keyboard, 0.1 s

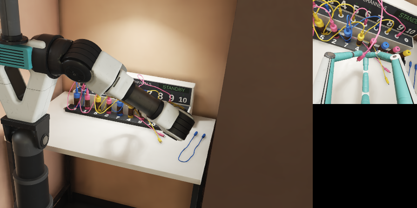R -76 687 1483, 19 73 66, 91 12 -39, 5, tips 0 -13 198, 4 5 196, -4 6 197. Base. Camera 864, 3 43 90, 100 -8 0

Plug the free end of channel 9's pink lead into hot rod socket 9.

> d15 w14 i5 q3 l6 z28
